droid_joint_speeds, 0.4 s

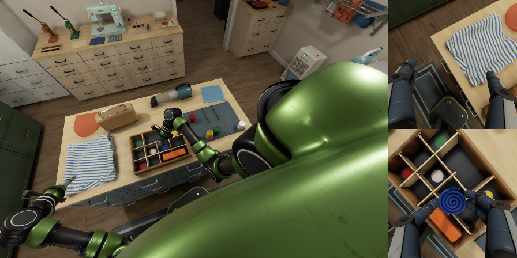R joints -6 5 98 45 -107 61, 508 -80 145, 27 21 -94, 64 -77 1, 45, tips 0 -31 145, 12 31 147, -12 31 146. L joints 38 -6 124 40 -88 89, 467 434 244, 39 32 -86, 63 -77 1, 126, tips 0 75 145, 12 -74 147, -12 -74 147. Torso joints 818. Base. Head -34 60. Camera 91 -38 933, 41 -28 -87, -56 -83 0

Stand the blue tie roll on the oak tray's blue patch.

[-0.03, 0.02, -0.09, -0.02, 0.04, -0.05, 0.76, 0.000, 0.000, 0.000, 0.000, 0.000, 0.000, 0.000, 0.000, 0.000, 0.00, 0.00, 0.00, 0.00, 0.00, 0.00, 0.00, 0.000, 0.000, 0.000, 0.000, 0.000, 0.000, 0.000, 0.000, 0.000, 0.000, 0.000, 0.000, 0.000, 0.00, 0.00]
